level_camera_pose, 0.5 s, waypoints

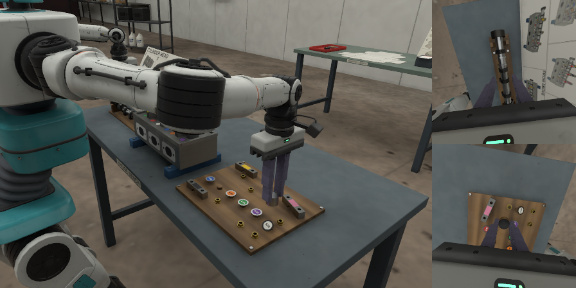R 144 445 657, 0 100 0, -80 0 -60, 30. L -388 419 1329, 0 100 0, 80 0 60, 45. Base. Camera 504, 0 43 90, 100 -1 0
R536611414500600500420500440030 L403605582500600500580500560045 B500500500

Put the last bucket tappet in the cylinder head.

R506592449500600500420500440000
